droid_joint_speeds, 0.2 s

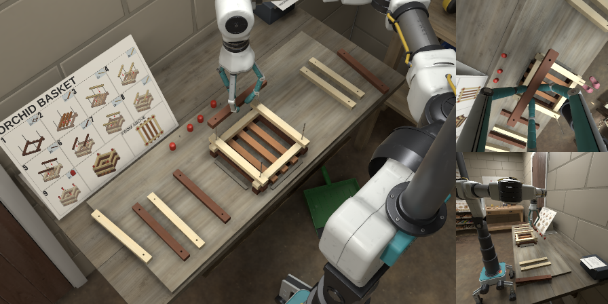R joints 87 45 -89 97 -90 91 52, 494 -158 176, -6 1 -100, -100 1 6, 26, tips 0 -18 198, 18 9 199, -17 9 200. Torso joints 460. Base. Camera -75 430 1264, 38 -36 -85, -70 -71 -1

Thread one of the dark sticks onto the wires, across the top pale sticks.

[-0.04, 0.00, -0.02, -0.01, -0.03, -0.04, -0.01, 0.94, 0.000, 0.000, 0.000, 0.000, 0.000, 0.000, 0.000, 0.000, 0.000, 0.000, 0.000, 0.000, 0.00]
